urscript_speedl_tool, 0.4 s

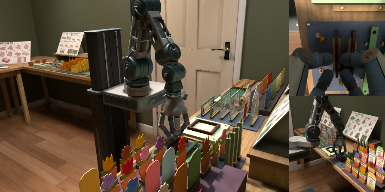R 105 487 926, 0 100 0, 15 0 -99, 24, tips 0 -21 157, 22 0 157, 0 22 157, -22 0 157. Base. Camera 552, -1 32 95, 100 4 0

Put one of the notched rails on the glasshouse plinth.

speedl(in_tool([0.000, -0.002, 0.074, 0.00, 0.00, 0.00]), a=5)
rq_move(217)
set_thumb([0.000, 0.000, 0.000])
set_index([0.000, 0.000, 0.000])
set_middle([0.000, 0.000, 0.000])
set_ring([0.000, 0.000, 0.000])
set_base([0.000, 0.000, 0.000])
